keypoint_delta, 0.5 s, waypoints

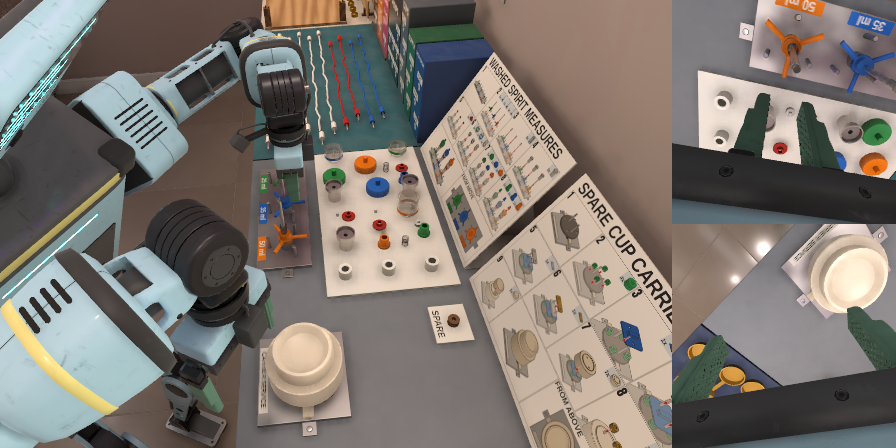R -139 517 279, 0 100 0, 41 0 91, 110. L -105 587 673, -1 100 0, -9 0 100, 27. Base. Camera 755, -3 71 70, 100 4 0

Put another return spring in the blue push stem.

R500500500 L666586498501499500501500500 B500500500
